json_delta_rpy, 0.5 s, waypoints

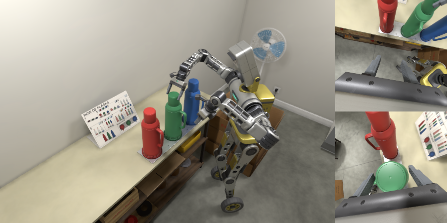R 505 -131 1182, 41 35 -84, 64 -77 0, 94. L 406 243 1280, 26 -32 -91, -77 -64 1, 55. Base. Camera 688 1135 2106, -9 -76 -64, -99 11 0

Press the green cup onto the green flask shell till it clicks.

{"right": {"position": {"x": -1.2, "y": -0.7, "z": 44.8}, "rotation": {"roll": 0.5, "pitch": -0.1, "yaw": 0.0}}, "left": {"position": {"x": -0.2, "y": 0.4, "z": -0.1}}, "base": {"forward": 0.0, "left": 0.1, "turn_left": 0.0}}
